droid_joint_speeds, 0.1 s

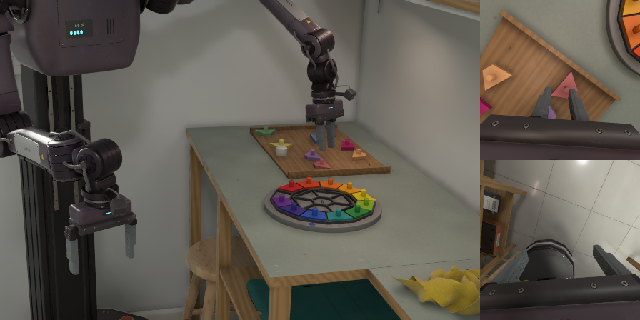R joints 7 -4 -1 92 -24 -100 25, 480 -167 811, 0 0 -100, 0 -100 0, 110. L joints 50 103 -90 89 -41 10 -93, 288 631 853, 17 2 -99, 11 -99 0, 29. Torso joints 777. Base. Camera 1632 -748 1465, -74 59 -33, 61 79 3

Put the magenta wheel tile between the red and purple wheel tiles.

[0.00, 0.00, 0.00, 0.00, 0.00, 0.00, 0.00, 0.00, -0.21, -0.05, -0.13, -0.77, 0.22, 0.62, -0.39, 0.74, 0.000, 0.000, 0.000, 0.00]
